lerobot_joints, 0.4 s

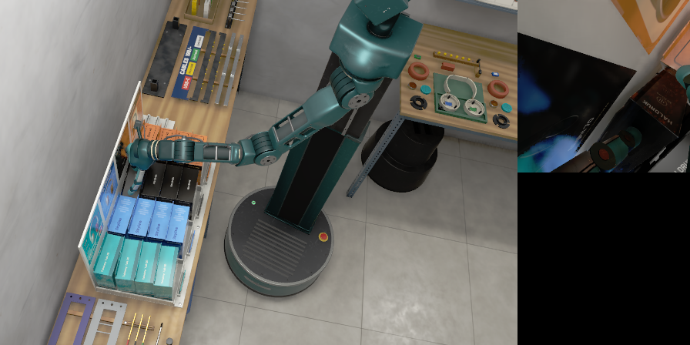R joints 50 32 77 -34 -43 -149, 433 -537 193, 13 -53 -84, -27 80 -54, 126, tips 0 35 135, 77 45 150, -77 44 150. Torso joints 799. Base. Camera 1097 7 1594, -52 -10 -85, -42 90 15
{"j1.pos": 49.8, "j2.pos": 32.1, "j3.pos": 77.0, "j4.pos": -33.9, "j5.pos": -42.9, "j6.pos": -148.5, "grip.pos": 85, "thumb_x.pos": 0.0, "thumb_y.pos": 35.1, "thumb_z.pos": 135.2, "index_x.pos": 77.5, "index_y.pos": 44.7, "index_z.pos": 149.9, "middle_x.pos": -76.8, "middle_y.pos": 44.3, "middle_z.pos": 150.3, "t1.pos": 799.3, "forward.pos": 0.0, "left.pos": 0.0, "turn_left.pos": 0.0}

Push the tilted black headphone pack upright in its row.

{"j1.pos": 49.3, "j2.pos": 32.8, "j3.pos": 76.0, "j4.pos": -36.3, "j5.pos": -44.4, "j6.pos": -148.8, "grip.pos": 85, "thumb_x.pos": 0.0, "thumb_y.pos": 35.2, "thumb_z.pos": 135.5, "index_x.pos": 77.6, "index_y.pos": 44.3, "index_z.pos": 150.0, "middle_x.pos": -77.0, "middle_y.pos": 44.3, "middle_z.pos": 150.2, "t1.pos": 799.3, "forward.pos": -0.1, "left.pos": 0.0, "turn_left.pos": 0.0}
